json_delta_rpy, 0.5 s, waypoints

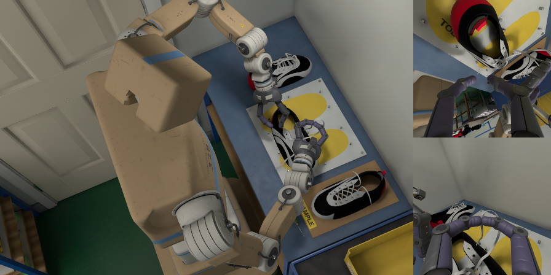R 477 38 142, 63 76 -16, 71 -65 -26, 0, tips 0 -7 131, 0 5 131. L 363 92 123, 0 -55 -83, 79 -52 34, 20, tips 0 18 146, 0 -18 146. Base. Camera 51 -580 1660, 5 43 -90, 92 -37 -12

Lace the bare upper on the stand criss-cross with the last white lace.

{"right": {"position": {"x": -8.7, "y": -1.9, "z": -9.4}, "rotation": {"roll": -1.7, "pitch": 1.2, "yaw": 5.4}, "thumb": {"thumb_x": 0.0, "thumb_y": 3.1, "thumb_z": -2.0}, "index": {"index_x": 0.0, "index_y": -5.0, "index_z": -3.0}}, "left": {"position": {"x": 0.1, "y": -0.1, "z": 0.0}, "rotation": {"roll": -0.1, "pitch": 0.0, "yaw": 0.0}, "index": {"index_x": 0.0, "index_y": 0.1, "index_z": 0.0}}, "base": {"forward": 0.0, "left": -0.1, "turn_left": 0.0}}
